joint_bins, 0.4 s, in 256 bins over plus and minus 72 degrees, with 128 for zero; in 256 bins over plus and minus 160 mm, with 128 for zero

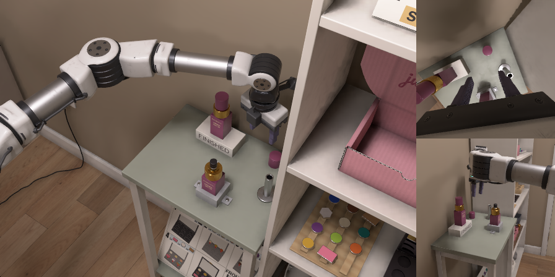R joints -10 95 89 67 92 90 123, 850 -251 173, 12 1 -99, 0 -100 -1, 56. Torso joints 641. Camera 217 -721 1095, 43 46 -77, 73 -68 0

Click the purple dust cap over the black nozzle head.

139 119 135 107 137 114 137 130 128
